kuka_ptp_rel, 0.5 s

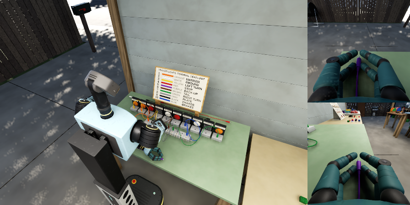R joints 53 -11 -140 69 -100 113 105, 227 -178 33, 0 -95 -31, -100 0 0, 4, tips 19 -10 131, 19 10 131, -19 12 132, -19 -12 132. L joints 59 40 -142 94 -138 103 97, 234 470 32, 0 95 -32, 100 0 0, 3, tips 19 10 131, 19 -10 131, -19 -13 133, -19 12 132. Torso joints 819. Base. Camera -310 -536 1154, 62 42 -66, 49 -87 -9

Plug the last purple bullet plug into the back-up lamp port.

R: PTP_REL {A1 -0.01, A2 -0.10, A3 0.05, A4 -0.08, A5 0.05, A6 0.07, A7 -0.03}
R: GRIP(3.7)
R: SET_middle({middle_x 0.0, middle_y -1.6, middle_z -1.4})
R: SET_ring({ring_x 0.0, ring_y 2.9, ring_z -1.7})
L: PTP_REL {A1 -0.05, A2 -0.01, A3 0.25, A4 -0.25, A5 0.33, A6 0.16, A7 0.01}
L: GRIP(3.3)
L: SET_middle({middle_x 0.0, middle_y 3.0, middle_z -1.7})
L: SET_ring({ring_x 0.0, ring_y -1.9, ring_z -1.3})
